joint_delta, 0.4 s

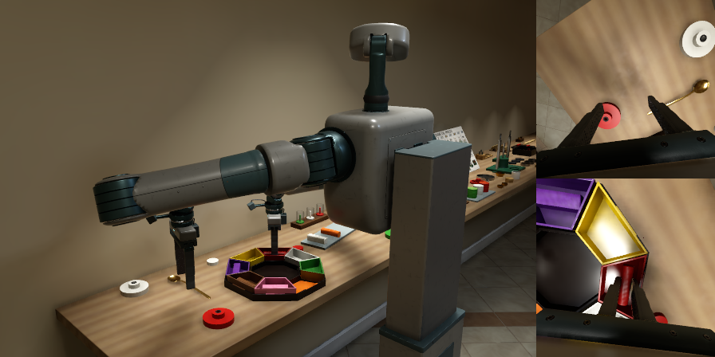R joints 58 29 -81 103 -119 89 27, 535 -108 27, 0 0 -100, 70 -71 0, 22. L joints 77 66 -97 125 74 -78 -49, 457 345 122, -1 0 -100, 94 -35 -1, 95. Torso joints 859. Base. Camera -639 1086 764, 69 -68 -26, -71 -71 -1

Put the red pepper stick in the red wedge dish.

R500500500498500499498499 L500499500499500500500500
